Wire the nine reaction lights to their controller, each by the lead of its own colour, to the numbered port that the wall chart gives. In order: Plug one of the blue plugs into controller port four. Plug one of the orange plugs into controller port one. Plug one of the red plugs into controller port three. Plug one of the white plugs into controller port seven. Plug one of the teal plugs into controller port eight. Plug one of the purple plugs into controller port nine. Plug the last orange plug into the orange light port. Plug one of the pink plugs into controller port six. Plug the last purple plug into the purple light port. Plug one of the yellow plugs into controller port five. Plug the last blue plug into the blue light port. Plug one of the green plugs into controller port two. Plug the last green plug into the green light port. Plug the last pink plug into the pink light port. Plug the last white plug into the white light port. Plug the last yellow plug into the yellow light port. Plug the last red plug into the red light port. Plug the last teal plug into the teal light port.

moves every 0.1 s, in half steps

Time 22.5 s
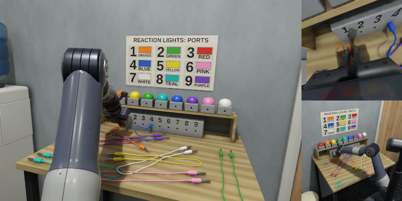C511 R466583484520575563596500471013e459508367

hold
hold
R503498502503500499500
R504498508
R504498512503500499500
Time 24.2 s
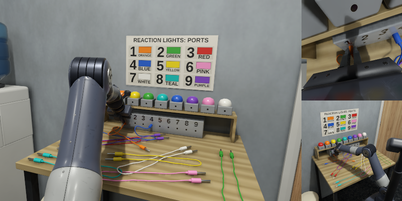C511 R469583494520574564596500470013e460513375

hold
hold
R501498498500500500514
hold
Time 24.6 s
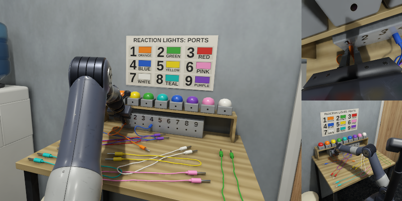C511 R469583494520574565596500471019e460513374

hold
hold
R498492492
R495480482
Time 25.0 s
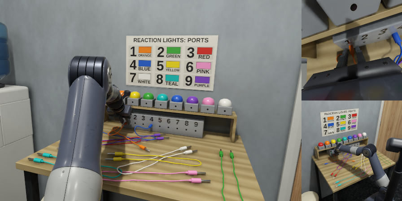C511 R469582493520574565596500471027e460512374

R487468465
R474462445500496500500
R466468443500480500500
R466484458500458500500
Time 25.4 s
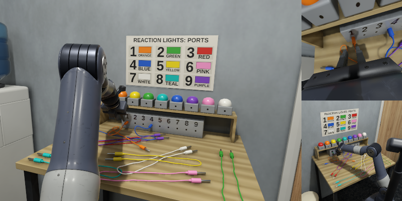C511 R463576484516573566597499477027e459506364

R464498464499444502500
R457504460499440502500
R452506453500438500500
R449506450500438500500
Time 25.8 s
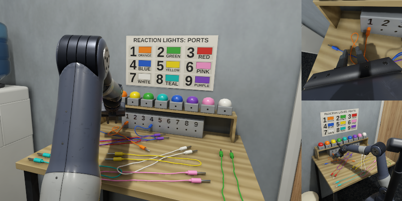C511 R453577474483574565597499526027e462502356

R451506448500438500500
R451506448500438500500
R452506446498438499500
R454504446497440501500
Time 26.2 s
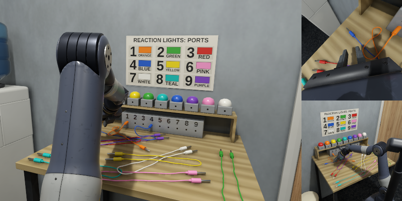C511 R443578462457575551576499565027e464501354

R453504445499440502500
R452506442500438500500
R455508441500438500500
R457506442499438502500
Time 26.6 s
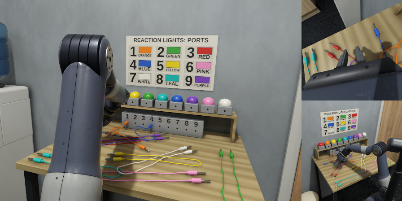C511 R432579450439575527539499592027e464502355

R457508442499438502500
R458506441499438502500
R461506443500438500500
R464506442498440499500
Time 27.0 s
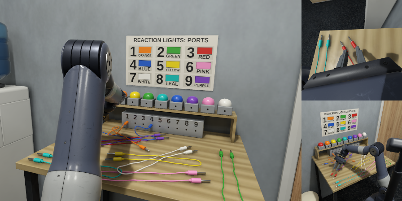C511 R424581439433574500500500600027e463504360

R470506451498452499500
R481504468499466502500
R489502481499480502500
R497500491
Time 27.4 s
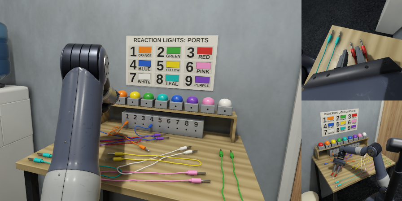C511 R419582432436574481472501596027e461506364

R501498496500498500500
hold
hold
R502508501
R503520499500498500500
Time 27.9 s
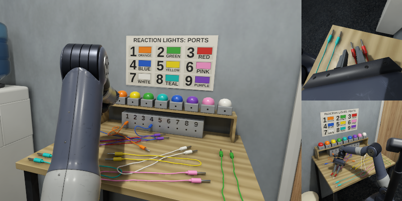C511 R419583432436574481472501596027e460506364

R503526499
R503526499
R503524499
R501520498500500500474
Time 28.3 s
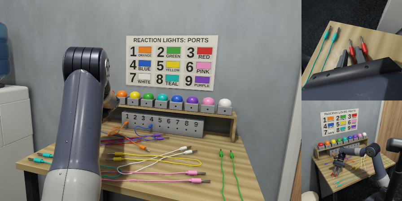C511 R420589432436574480471501596027e460508367

R501510498
hold
hold
R501496498
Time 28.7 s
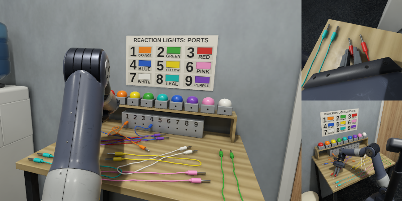C511 R420590432436574480471501596013e460508367

R501482498
R504468498
R517458499500508500500
R529456503500520500500
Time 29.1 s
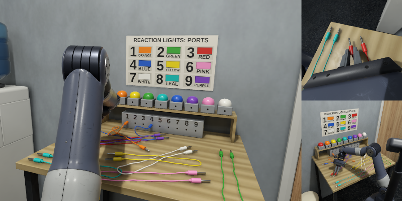C511 R421585432436574481473501596013e461506365

R539466507500538500500
R541482511500552500500
R549490513500558500500
R558492514501560498500
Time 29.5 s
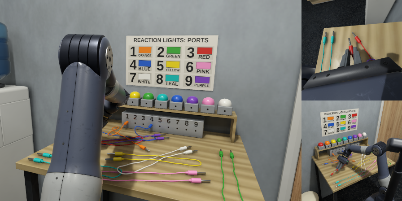C511 R430580434433574504508501600013e465501354

R563492513501562498500
R563494513500560500500
R561494517500558500500
R560494518499560497500
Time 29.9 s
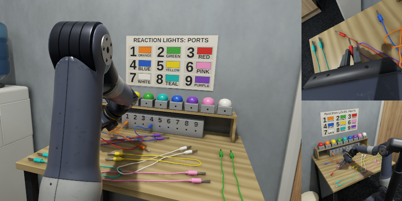C511 R444578438442574534551501586013e466497342

R557496523499560497500
R554496531500560500500
R551498539502560501500
R549498545500560500500
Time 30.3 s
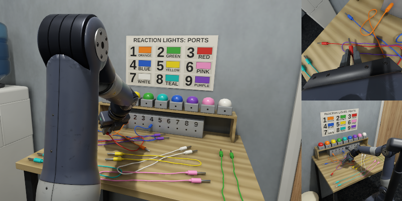C511 R454578443460575553581501559013e465496336

R546502550500560500500
R544502553501562498500
R539502553501558498500
R538502552500556500500
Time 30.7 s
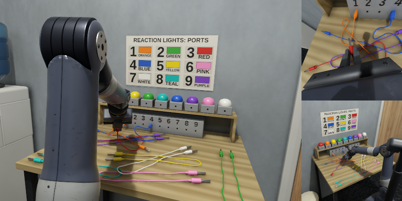C511 R465578456492574566599500512013e464497341

R537502546500556500500
R536502540501556498500
R538504547501544498500
R543508562502524501500
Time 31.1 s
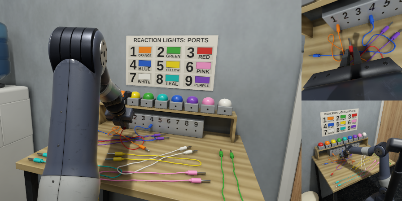C511 R473579467517574565597500475013e463500351

R550514562
R553516550500502500500
R549512530
R543506512
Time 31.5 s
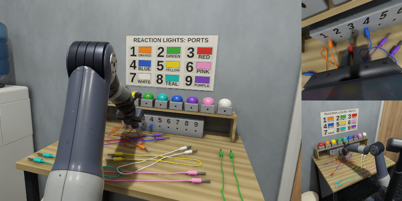C511 R482582477520574564596500471013e466505362

R527500499
R512500496
hold
R501498498
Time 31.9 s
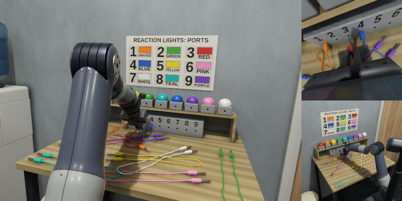C511 R487583478520574564596500471013e467505362

hold
R502498501
R502500504503500499500
R503500509
R506498513
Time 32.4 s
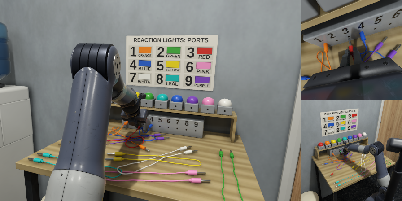C511 R487583479520573565596500471013e467505363

R507498519
R509498526
R510498528
R511498531
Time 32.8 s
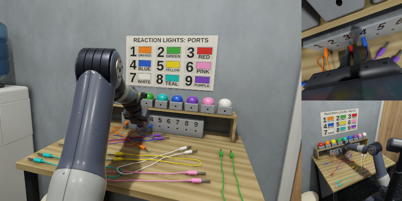C511 R489583484520574565596500471013e468508367

R508498527
R509498526
R507498519
R506498513
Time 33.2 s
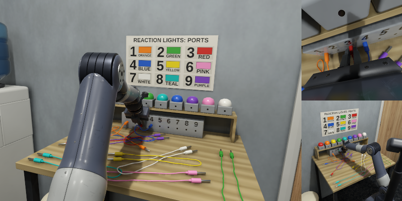C511 R490583487520575564596500471013e469510370

R503498507
R501498498
R501498496
hold
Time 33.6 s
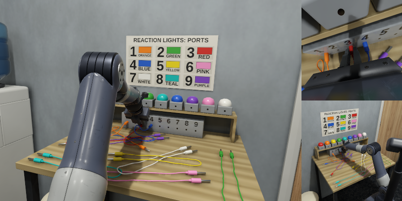C511 R490583487520574565596500471013e469510370

hold
hold
R499496497500502500513
hold
hold
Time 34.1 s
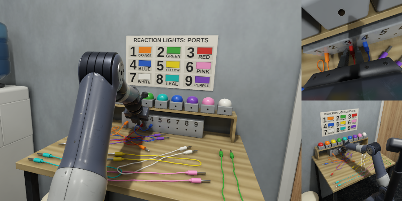C511 R490583487520574565595500470026e468510370

hold
hold
R498492492
R497484483
R502472465
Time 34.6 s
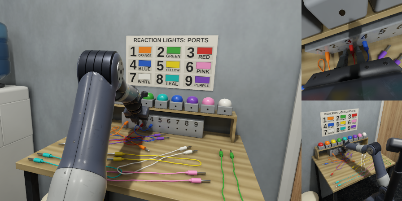C511 R489581486520574565595500470026e468508368

R509462443500502500500
R528468432500514500500
R555488428500530500500
R573506431499536502500
